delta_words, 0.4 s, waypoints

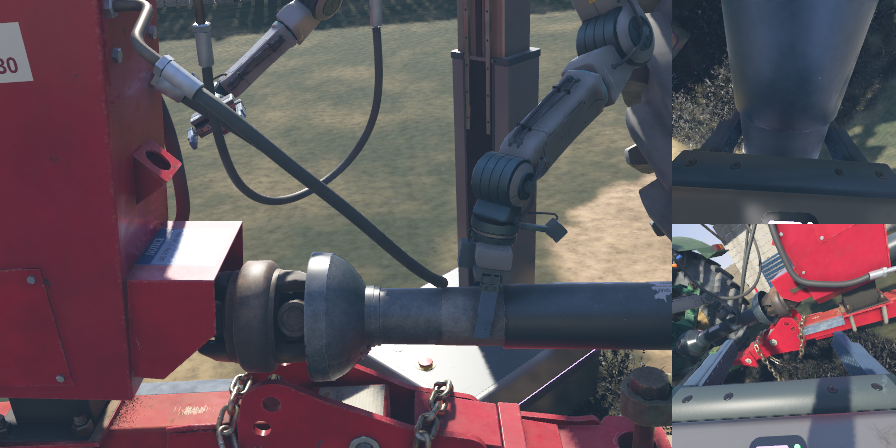R -310 503 1617, 14 7 -99, -92 38 -11, 110. L 157 620 967, -19 97 -15, -9 -17 -98, 85. Camera 1315, -4 42 91, 100 9 0

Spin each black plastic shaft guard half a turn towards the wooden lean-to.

R right 0 tipaway 0 L right 2 down 1 away 2 tipaway 21 tipright 2 close 6
